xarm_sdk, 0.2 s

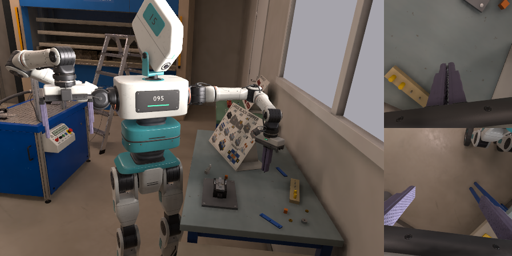R 283 -370 325, 0 0 -100, 0 100 0, 128. L 404 443 97, 1 1 -100, -99 -16 -1, 4. Base. Camera 1260 -378 678, -84 42 -33, 43 90 6
right.set_servo_cartesian([283.5, -369.8, 324.9, -180.0, 0.0, -180.0])
right.set_gripper_position(850)
left.set_servo_cartesian([403.6, 443.2, 96.8, -179.6, 0.6, -80.7])
left.set_gripper_position(23)
base.move(0.0, 0.0, 0.0)

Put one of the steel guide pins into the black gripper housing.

left.set_servo_cartesian([390.2, 381.4, 95.8, -179.9, 0.2, -93.6])
left.set_gripper_position(0)
base.move(-0.1, 0.0, 0.0)
